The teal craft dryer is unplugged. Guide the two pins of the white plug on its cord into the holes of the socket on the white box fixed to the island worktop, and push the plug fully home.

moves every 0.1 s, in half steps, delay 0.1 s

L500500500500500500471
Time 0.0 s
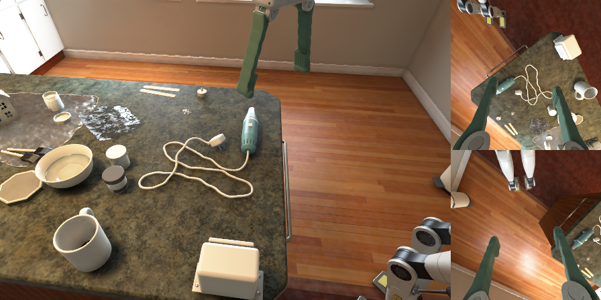C544 R638537417500600500422500438124e703460452 L517557355500600500422500438124e561469296

L499506504498506500500
L498514510496514503500
L495522519493524505500
L494528525491530507500
L494532527489534508500
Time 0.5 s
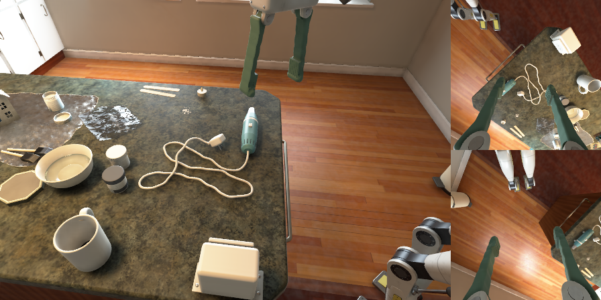C544 R638537417500600500422500437124e703460452 L516562359496600495413494452095e560468302

L494532527489534508500
L494532527489534508500e483512535
L494530527491536507500e480514531
L492532527491536507500e489508534
L492532527489534508500e485514535
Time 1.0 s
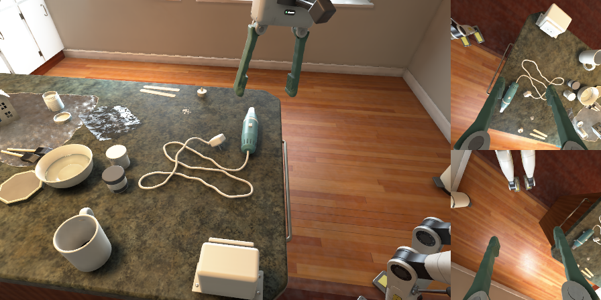C544 R638537417500600500422500438124e703460452 L514571366486598488402484485095e557470314

L494532527489534508500e482518531
L492530529491536507500e486514530
L492532527491536507500e482520529
L494532527489534508500e484520531
L492532527489534510500e484520531
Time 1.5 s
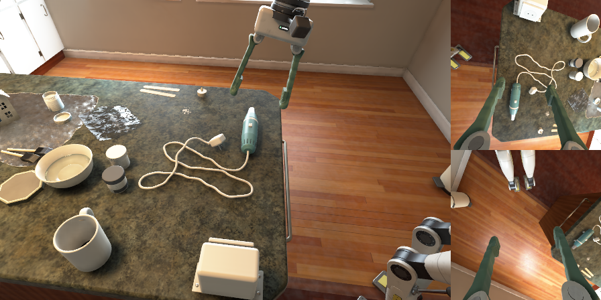C544 R638537417500600500422500438124e703460452 L512580374474595484405477520095e553475323

L492532529489534510500e482524527
L492532529491534507500
L494532527491536505500e492516529
L494530527489536508500e485524524
L492532529489534508500e486526526
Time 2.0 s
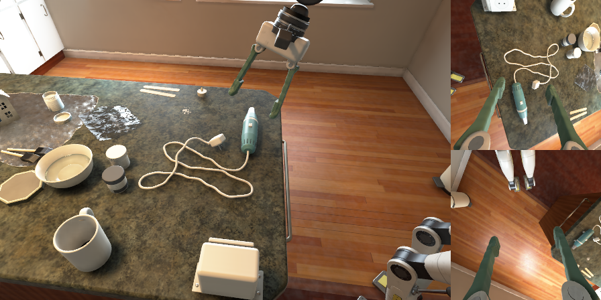C544 R638537417500600500422500438124e703460452 L511588382462591486419474553095e549481332

L492532529491534507500e485528522
L492530529491536507500e485530518
L492532529489536508500e487526522
L494532529489534508500e485532520
L494530529491534507500e484534516
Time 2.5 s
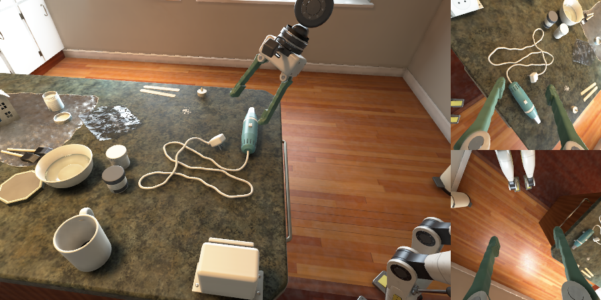C544 R638537417500600500422500437124e703460452 L509597391451587491443476579095e545489338

L494534527491534507500e486532514
L492532529491536507500e484538513
L495532531489536508500e486534512
L494530529491534507500e490528512
L496526527493530507500e486532504
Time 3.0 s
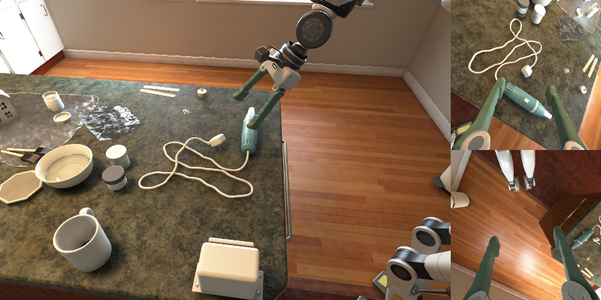C544 R638537417500600500422500438124e703460452 L507606399444583500474482595095e542498342

L495522521493524507500e486532500
L496518515495520505500e492520501
L497510509496512503500
hold
hold
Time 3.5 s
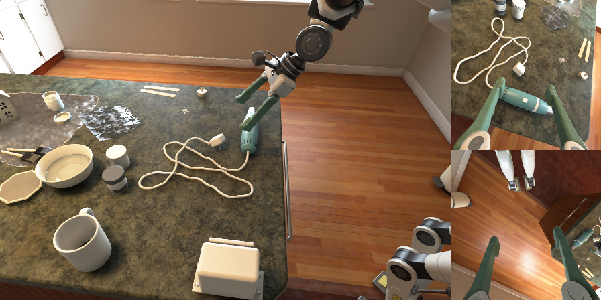C544 R638537417500600500422500438124e703460452 L506610402441581505490486599095e540503343

L500500500
L500502500500500500460
L496504499498504498460
L490506498491512497460e495508491
L483508496483518496464e487522484
L479512495479524493500e488522486
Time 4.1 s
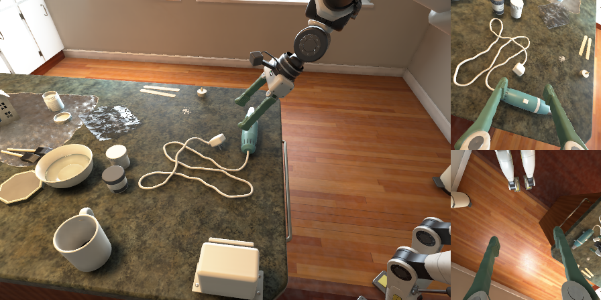C544 R638537417500600500422500438124e703460452 L505611402442582505496491600070e538505342

L475514494476528491500
L475514494477528493500
L474518492477526493500
L473518494477528493500e491524497
L471522492477528493500e490532501
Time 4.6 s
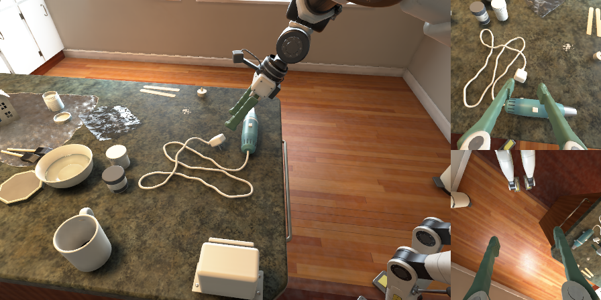C544 R638537417500600500422500437124e703460452 L498615401448586500521513597054e537509341

L468528491477526493500e496524511
L467536493481522497500e493534509
L465548495490512498500e488548504
L469552495496504499500
L473540498
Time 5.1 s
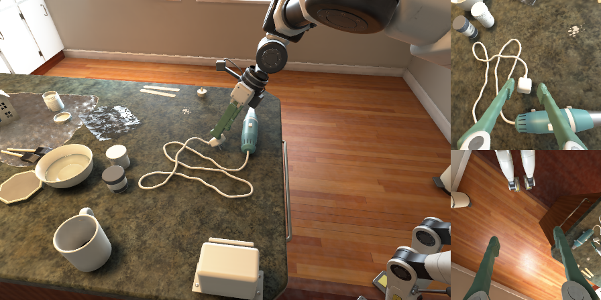C544 R638537417500600500422500438124e703460452 L490624399452588494539527588054e535517343

L488528498
L496508501
L500500500
hold
L500500500500500500460
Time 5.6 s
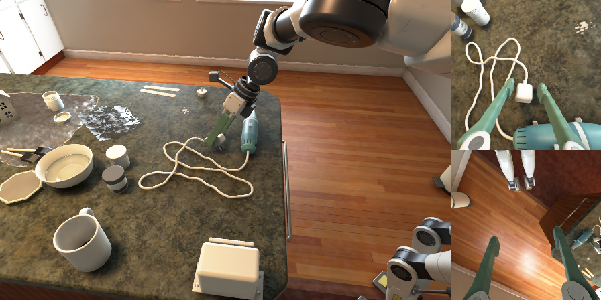C544 R638537417500600500422500438124e703460452 L486630398452587494539527588054e535521344

L500502500500500500460
L500500500500500500460
L500500500500500500460
L500500500500500500464
hold
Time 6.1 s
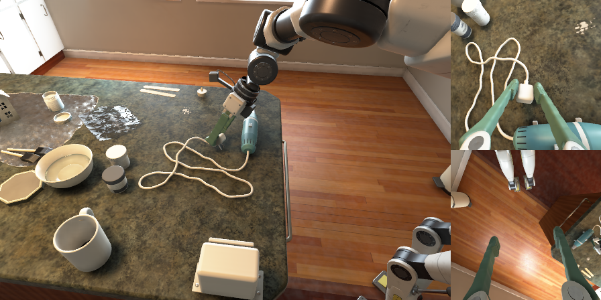C544 R638537417500600500422500438124e703460452 L486630398452587494539527588034e535521344

hold
hold
L503478491
L507456481500502500500
L511438468497506496500
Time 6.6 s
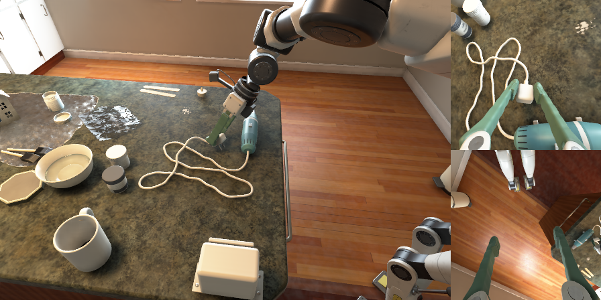C544 R638537417500600500422500437124e703460452 L486627397452587494539527588034e535518341

L516430457495510493500e498460446
L518446455490518487500e498472444
L518472455483524482500
L516490459481526481500
L515498463483528480500
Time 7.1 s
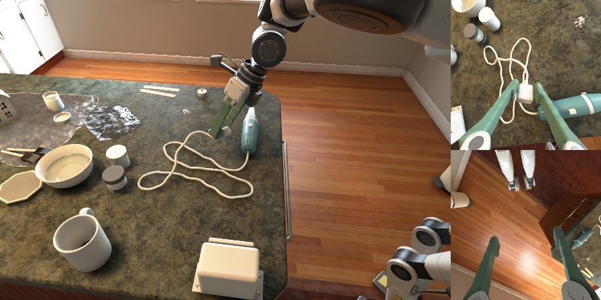C544 R638537417500600500422500438124e703460452 L490614386460591493556530577034e534510328

L515502463483528482500
L514502461483528482500
L514502461483528480500
L513502464483528480500e507480505
L513502464483528482500e507478509
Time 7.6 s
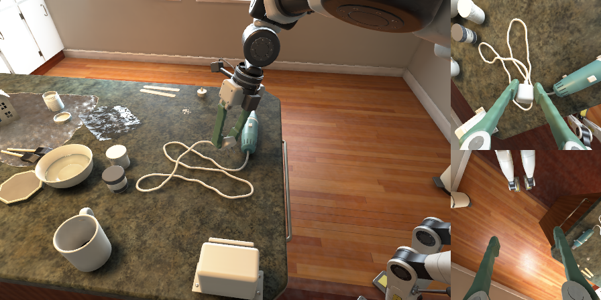C544 R638537417500600500422500438124e703460452 L494615375474596487580528553034e535507324

L515500463483528482500
L514502461481526481500
L514502461481526481500
L515502463483528482500
L513502464483528482500
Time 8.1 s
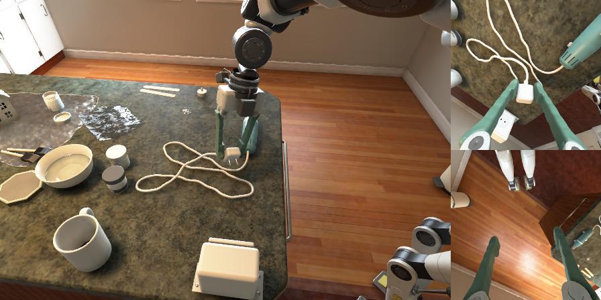C544 R638537417500600500422500437124e703460452 L498615365486596476595520526034e536505326

L514502459483528480500
L514504456483528480500e507488517
L512510442483528482500e505488509
L509518428484526484500
L504528420488518488500
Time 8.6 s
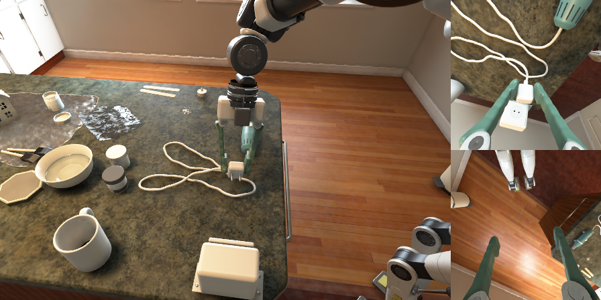C544 R638537417500600500422500437124e703460452 L501617353494593465600506499034e537503329

L498532421493510491500
L497528436
L497522454
L499512478
L499502494
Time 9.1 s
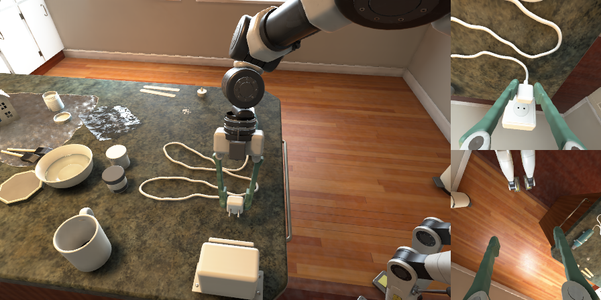C544 R638537417500600500422500438124e703460452 L501625334497591459599499490034e535506320

hold
hold
L499502482500502500500
L498504462
L499504452
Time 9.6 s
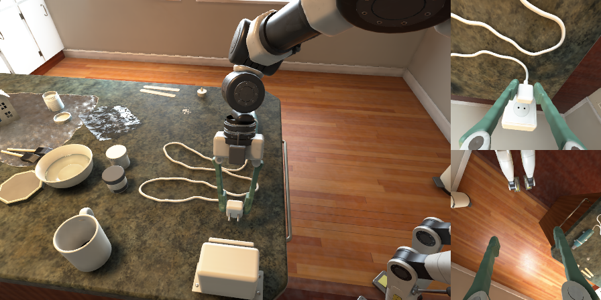C544 R638537417500600500422500437124e703460452 L501625332496591459599499489034e535506318

L499502452
L498502462500502500500e506490473
L498502470e506488487
L497498480e505490491
L498498486
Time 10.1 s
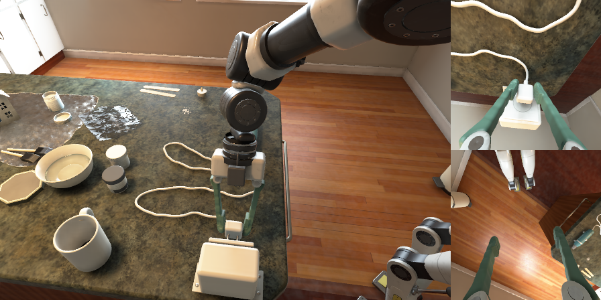C544 R638537417500600500422500438124e703460452 L500626321496592460599499488034e536505310

L500500488
L500500488
L498500488
L498500488
L499500492
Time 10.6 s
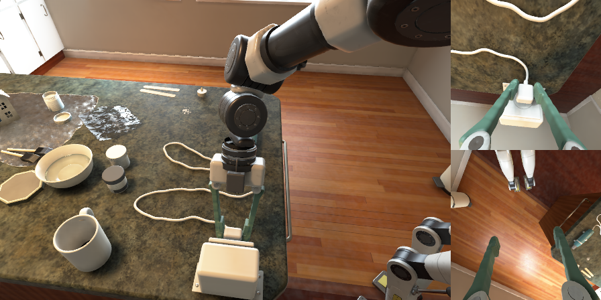C544 R638537417500600500422500437124e703460452 L500625317496591460599499488034e536504307

hold
hold
L500500486
L499500480
L498500476
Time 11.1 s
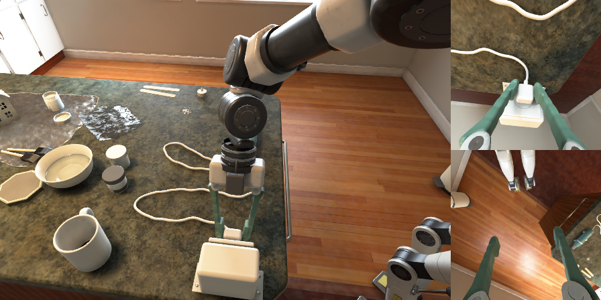C544 R638537417500600500422500438124e703460452 L500625317496592461599499487034e536504306

L498500472
L498500472
L497500468
L496500462
L496500456
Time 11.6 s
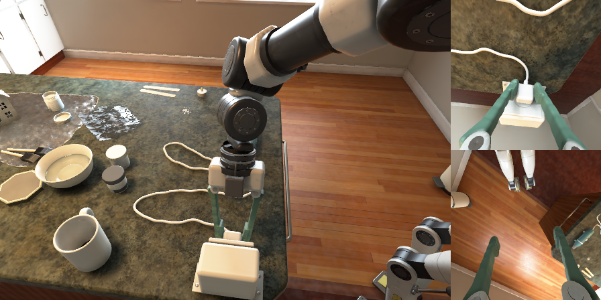C544 R638537418500600500422500438124e703460452 L499626315496592461599499487034e537505303

hold
hold
hold
hold
hold
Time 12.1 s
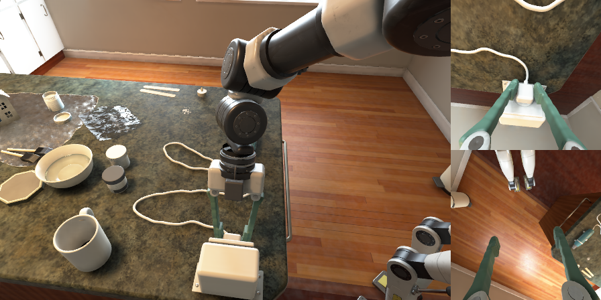C544 R638537418500600500422500438124e703460452 L499626314496592462599499487034e537505302

L497498464
L496498462
hold
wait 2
L496498460
L496498458
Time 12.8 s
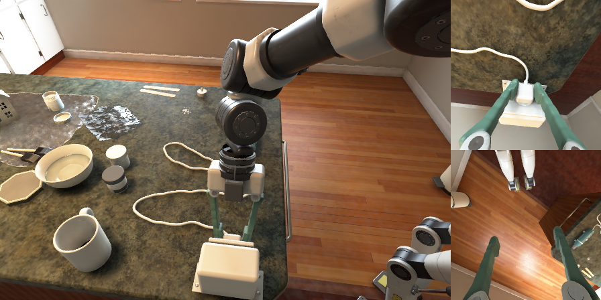C544 R638537418500600500422500438124e703460452 L499626314496593462599499488034e537505301

hold
hold
hold
L498498472
L500498484
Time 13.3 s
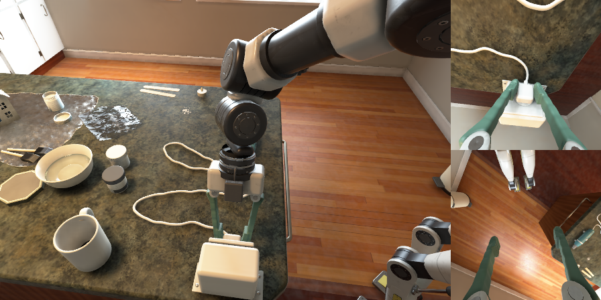C544 R638537418500600500422500438124e703460452 L499626314496592462599499488034e537505301

L499498494
L500498502
L501498504
hold
hold
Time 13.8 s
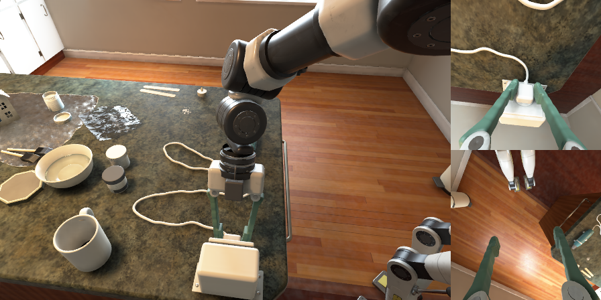C544 R638537417500600500422500438124e703460452 L499626314496592460599499488034e536505304

L501498504498500500536
hold
hold
hold
hold
L500500500
